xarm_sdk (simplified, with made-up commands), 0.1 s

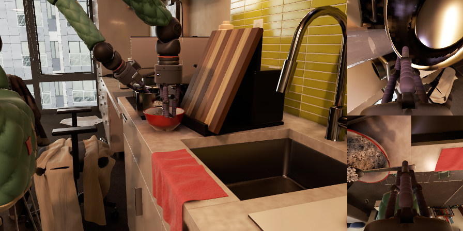R 585 -90 999, 0 1 -100, 47 -88 -1, 20. L 588 286 1006, 70 22 -68, -34 -74 -58, 14. Camera 353 -933 1205, 27 93 -24, 96 -28 0
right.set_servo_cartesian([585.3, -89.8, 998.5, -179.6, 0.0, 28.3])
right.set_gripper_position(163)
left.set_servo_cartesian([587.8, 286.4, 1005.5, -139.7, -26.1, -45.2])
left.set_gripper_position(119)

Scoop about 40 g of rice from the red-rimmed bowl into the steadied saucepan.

right.set_servo_cartesian([578.5, -91.2, 1016.0, -176.5, -1.7, 28.3])
right.set_gripper_position(2)
left.set_servo_cartesian([588.6, 286.2, 1004.5, -139.1, -25.6, -45.1])
left.set_gripper_position(62)
